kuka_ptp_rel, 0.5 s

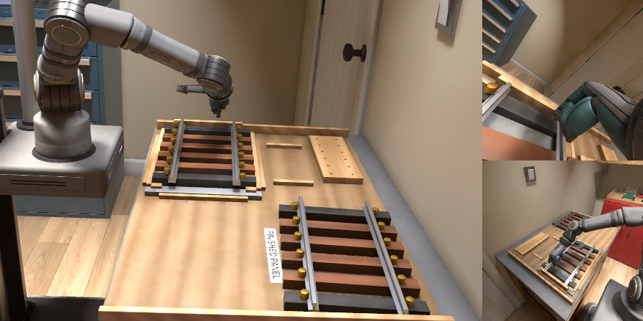R joints 75 40 75 113 19 50 -91, 435 68 93, 1 28 -96, 27 92 27, 0, tips 18 37 67, 14 40 105, 5 37 63. Torso joints 463. Base. Camera 421 -1274 578, 5 91 -41, 100 -3 6

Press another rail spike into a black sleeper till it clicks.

PTP_REL {A1 18.28, A2 -0.27, A3 13.50, A4 14.13, A5 -1.37, A6 3.28, A7 -4.87}
SET_torso({t1 1.1})
